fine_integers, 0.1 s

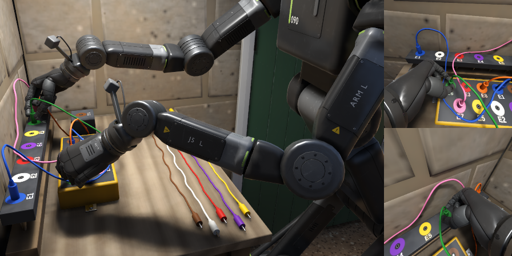R 715 -165 127, 39 44 -81, 73 -68 -2, 10, tips 15 29 124, 15 65 126, 6 43 74, -10 40 66, -22 39 59. L 592 65 73, 28 -55 -78, -89 -46 0, 3, tips 19 -36 124, 16 -62 126, 7 -45 62, -10 -43 56, -22 -42 51. Base. Camera 465 724 460, -18 -90 -41, -98 19 2
71536,-16480,12658,-25330,-10921,-8097,1021,1524,2884,12406,1525,6487,12550,579,4323,7392,-998,4032,6581,-2163,3947,5926,59181,6540,7325,22923,-13900,7960,291,1875,-3563,12385,1598,-6227,12609,682,-4481,6247,-1039,-4272,5575,-2213,-4166,5076,0,0,0

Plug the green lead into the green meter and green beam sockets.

70895,-17259,15212,-25340,-10917,-8094,1054,1538,2862,12409,1557,6535,12557,567,4313,7391,-1006,4038,6597,-2077,3908,5941,58946,6905,8794,22922,-13909,7954,815,1875,-2963,12385,1598,-6727,12609,683,-4481,6447,-1039,-4172,5775,-2213,-4066,5176,-17,-2,2
